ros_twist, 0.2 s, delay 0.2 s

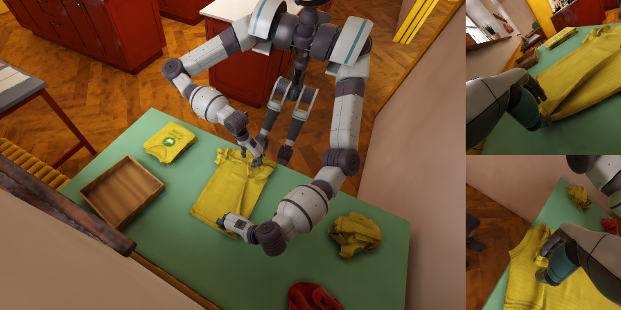R 497 -23 39, 1 -17 -99, 4 99 -17, 38, tips 21 29 154, 30 87 155, 6 87 155. L 848 72 33, 0 -17 -98, -1 98 -17, 38, tips 21 -29 153, 30 -87 154, 6 -87 155. Base. Camera 1106 192 974, -51 -26 -82, -48 87 2

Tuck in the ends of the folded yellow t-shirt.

right_twist: {linear: {x: -0.003, y: -0.033, z: -0.001}, angular: {x: 0.00, y: 0.00, z: 0.00}}
right_gripper: {position: 0.038}
right_thumb: {thumb_x: 0.000, thumb_y: 0.000, thumb_z: 0.000}
right_index: {index_x: 0.000, index_y: 0.000, index_z: 0.000}
right_middle: {middle_x: 0.000, middle_y: 0.000, middle_z: 0.000}
left_twist: {linear: {x: -0.001, y: -0.030, z: 0.001}, angular: {x: 0.00, y: 0.00, z: 0.00}}
left_gripper: {position: 0.038}
left_thumb: {thumb_x: 0.000, thumb_y: 0.000, thumb_z: 0.000}
left_index: {index_x: 0.000, index_y: 0.000, index_z: 0.000}
left_middle: {middle_x: 0.000, middle_y: 0.000, middle_z: 0.000}
cmd_vel: {linear: {x: 0.000, y: 0.000}, angular: {z: 0.00}}
